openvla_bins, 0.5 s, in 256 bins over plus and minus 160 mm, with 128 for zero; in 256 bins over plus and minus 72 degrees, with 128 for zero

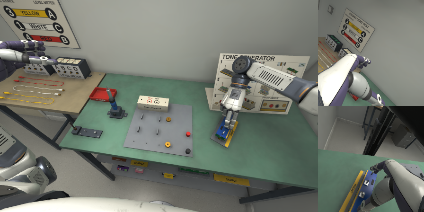R 332 54 595, 20 73 65, -59 62 -51, 96, tips 15 -12 123, 23 102 126, 6 100 125, -10 41 66, -22 39 60. L -335 -156 393, 67 -29 68, 69 59 -42, 96, tips 15 12 123, 21 -106 124, 4 -106 125, -13 -107 122, -28 -104 102. Base. Camera 1446, 0 -65 -76

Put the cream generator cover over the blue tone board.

115 118 125 128 130 130 203 128 139 129 128 118 129 128 118 129 128 128 128 128 128 128 128 128 128 128 128 128 255 128 128 128 128 128 128 128 128 128 128 128 128 128 128 128 128 128 128
